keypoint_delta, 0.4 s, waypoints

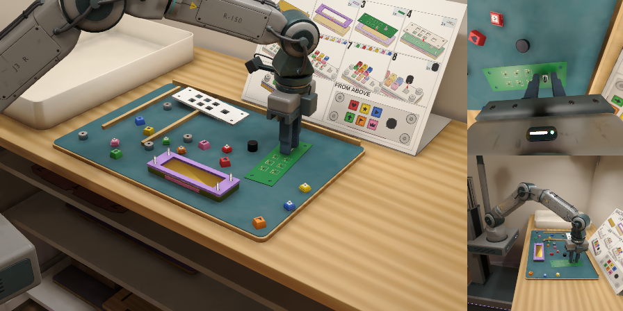R 105 621 1073, -1 100 -1, 51 1 86, 24. Camera 1428, 0 52 86, 100 0 0

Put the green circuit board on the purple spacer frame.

R500502500
